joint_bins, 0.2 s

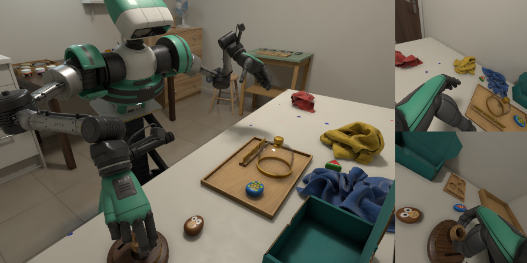R joints 97 60 -73 81 60 -65 37, 693 -390 65, 2 -3 -100, 97 -23 3, 34, tips 15 22 124, 24 70 125, 6 71 125, -10 42 58, -22 41 53. L joints 39 57 7 139 51 -95 109, 522 256 206, 52 -57 -64, -62 -76 18, 96, tips 15 12 123, 21 -106 124, 4 -106 125, -13 -107 122, -28 -104 102. Torso joints 112. Base. Camera 1000 -544 469, -62 63 -46, 71 70 0

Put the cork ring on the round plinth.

128 128 128 128 128 128 128 51 128 128 128 128 128 128 128 128 128 128 128 128 128 128 128 128 128 128 128 128 128 128 255 128 128 128 128 128 128 128 128 128 128 128 128 128 128 128 128 128 128 128
